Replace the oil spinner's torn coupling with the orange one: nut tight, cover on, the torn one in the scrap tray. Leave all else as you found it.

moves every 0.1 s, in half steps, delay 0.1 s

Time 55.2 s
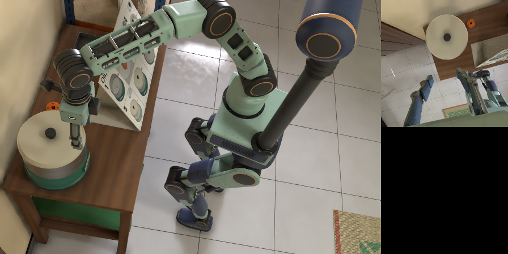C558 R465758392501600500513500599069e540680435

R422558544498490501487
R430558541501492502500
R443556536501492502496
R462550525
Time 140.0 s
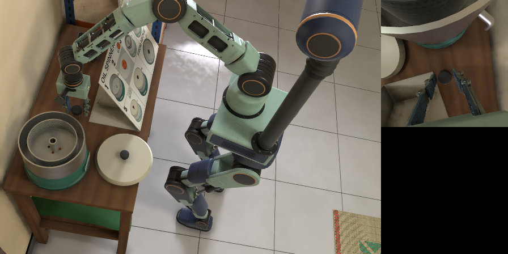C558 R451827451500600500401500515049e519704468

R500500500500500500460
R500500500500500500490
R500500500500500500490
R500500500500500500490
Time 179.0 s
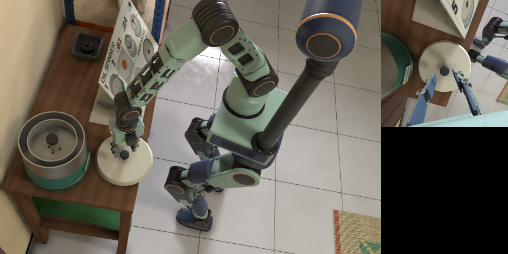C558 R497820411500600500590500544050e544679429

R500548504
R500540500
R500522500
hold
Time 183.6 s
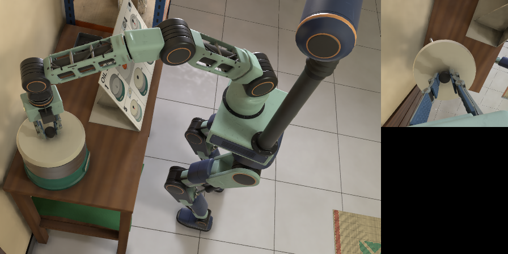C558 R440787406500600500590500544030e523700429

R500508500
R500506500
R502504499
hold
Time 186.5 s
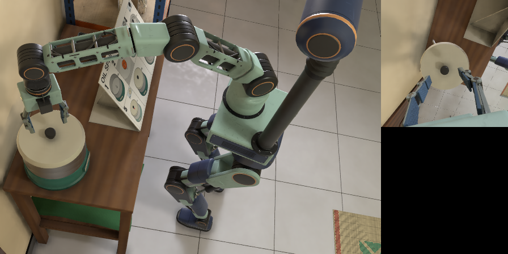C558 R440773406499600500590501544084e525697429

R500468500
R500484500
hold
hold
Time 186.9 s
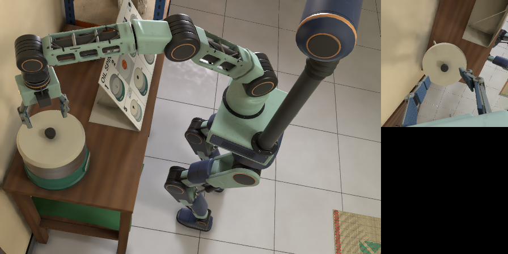C558 R440767406500600500590501544088e525696429

hold
R500500500
hold
hold
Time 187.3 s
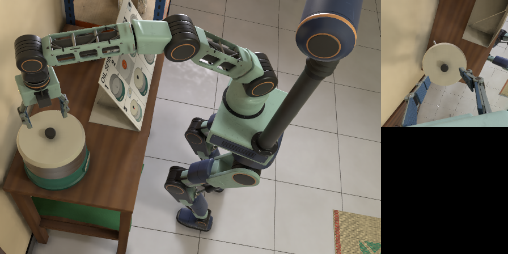C558 R440767406500600500590500544088e525697429

hold
hold
hold
hold
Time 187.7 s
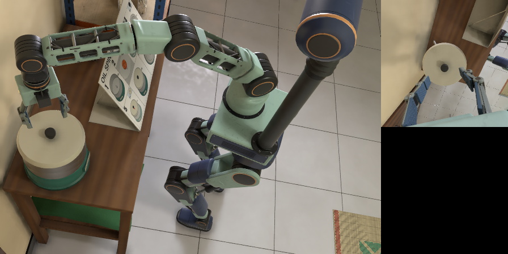C558 R440767406500600500590500544088e525697429

done
